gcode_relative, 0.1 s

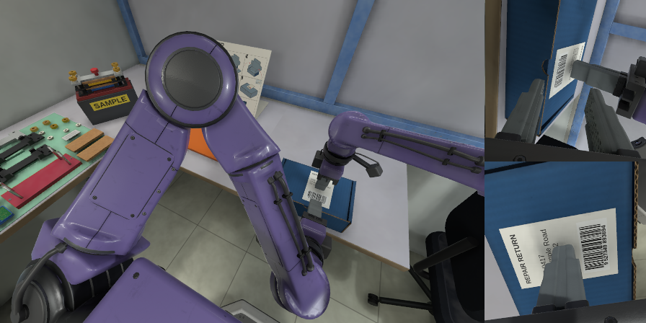R 526 -12 90, 0 0 -100, -100 -5 0, 0. L 410 -9 113, 91 3 -41, 41 2 91, 44. Base. Camera 121 37 574, 59 31 -75, 46 -89 0

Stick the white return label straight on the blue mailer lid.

T1 G91 G1 X-4.7 Y-0.3 Z-4.6
T2 G91 G1 X-0.8 Y1.1 Z0.4 A0.0 B0.0 C0.0 S50.3
